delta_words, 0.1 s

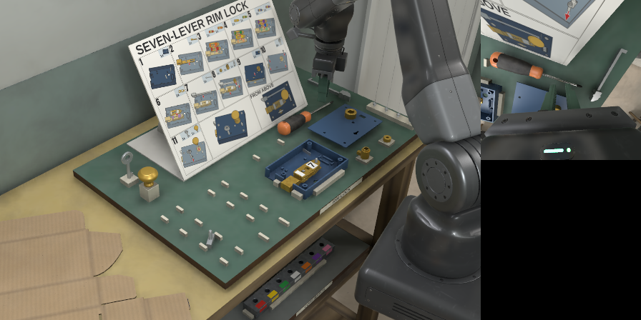R 217 800 1311, 0 100 0, 30 0 95, 18. Base. Camera 1694, 1 61 79, 100 -2 0

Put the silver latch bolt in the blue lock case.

R right 15 down 3 away 54 cw 12 B500500500
